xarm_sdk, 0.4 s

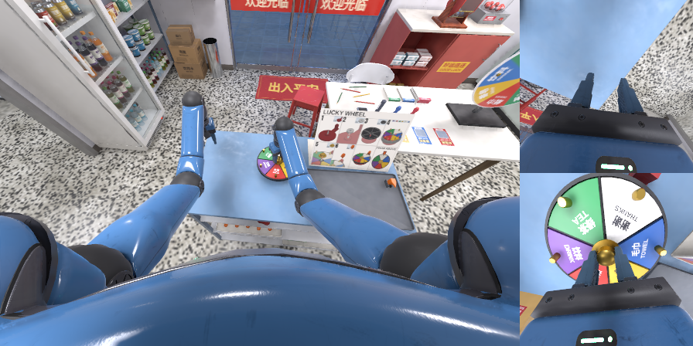R 600 -113 83, 0 0 -100, 42 -91 0, 31. L 652 224 164, 0 0 -100, -23 97 0, 44. Base. Camera 97 -3 809, 50 -2 -87, -3 -100 0
right.set_servo_cartesian([599.7, -113.2, 83.2, -180.0, 0.0, 24.6])
right.set_gripper_position(281)
left.set_servo_cartesian([652.4, 223.6, 164.5, -179.9, 0.0, -166.8])
left.set_gripper_position(401)
base.move(0.0, 0.0, 0.0)

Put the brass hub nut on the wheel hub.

right.set_servo_cartesian([599.9, -112.3, 83.9, -180.0, 0.0, 24.4])
right.set_gripper_position(417)
left.set_servo_cartesian([652.4, 223.7, 164.4, -179.9, 0.0, -166.8])
base.move(0.1, -0.2, 0.0)
